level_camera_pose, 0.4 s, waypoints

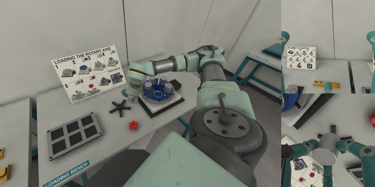R -48 525 482, -16 94 30, -63 14 -77, 40, tips 0 -29 146, 21 12 146, -27 15 146. L -555 39 -55, -64 7 76, 67 -43 61, 142, tips 0 82 147, 71 -41 147, -71 -41 147. Base. Head -46 46. Camera 674, 0 72 70, 100 0 0
R488631370484594530437514423040t500500500i500500500m500500500 L361510236436507576567457561142t500500500i500500500m500500500 B500500500 E500500

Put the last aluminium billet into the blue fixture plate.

R517630383495594534420516442025t500517493i488491494m518485491 E501500
